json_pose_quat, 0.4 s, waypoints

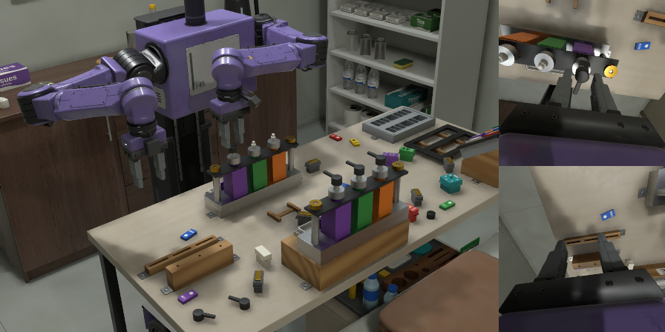R 400 -420 202, 0 0 -100, 5 100 0, 50. L 385 -149 203, 0 0 -100, -7 -100 0, 33. Base. Camera 1576 -1066 926, -68 56 -47, 65 76 -5
{"right": {"position": [0.400, -0.420, 0.202], "rotation": [0.001, -0.026, -1.000, 0.000], "gripper": 0.050}, "left": {"position": [0.385, -0.149, 0.203], "rotation": [0.000, 0.999, -0.035, 0.001], "gripper": 0.033}, "base": [0.000, 0.000, 0.000]}

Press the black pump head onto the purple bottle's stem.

{"right": {"position": [0.399, -0.420, 0.202]}, "left": {"position": [0.385, -0.149, 0.186]}, "base": [0.000, 0.000, 0.001]}
